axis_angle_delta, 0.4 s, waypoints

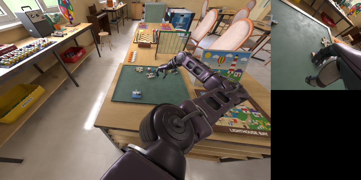R 188 -613 82, -1 -3 -100, 99 -17 0, 32, tips 12 17 105, 20 61 106, 6 62 106, -9 34 56, -18 32 50. Base. Head -60 48. Camera 89 -72 509, 34 -58 -74, -87 -50 0

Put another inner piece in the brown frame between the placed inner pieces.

position: -0.1 0.0 0.0; rotation: 0.68 -0.30 -0.66 0.4; thumb: 0.0 0.0 0.0; index: 0.0 0.1 0.0; middle: 0.0 0.1 0.0; ring: 0.0 0.0 -0.1; little: 0.0 0.0 0.0
base: 0.2 0.2 1.8
head: 0.3 0.0
